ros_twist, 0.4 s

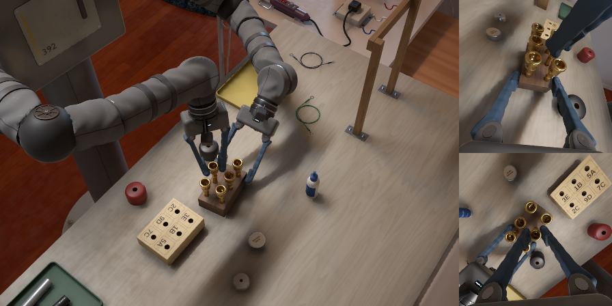R 482 76 101, 22 -12 -97, -48 -88 0, 21. L 490 132 30, 15 -81 -57, -95 -28 13, 73. Camera 1047 -379 1161, -43 39 -81, 71 70 -4

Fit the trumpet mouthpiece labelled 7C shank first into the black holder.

right_twist: {linear: {x: -0.071, y: 0.051, z: 0.168}, angular: {x: 0.01, y: -0.01, z: 0.17}}
right_gripper: {position: 0.000}
left_twist: {linear: {x: 0.000, y: 0.000, z: 0.000}, angular: {x: 0.00, y: 0.00, z: 0.00}}
left_gripper: {position: 0.064}
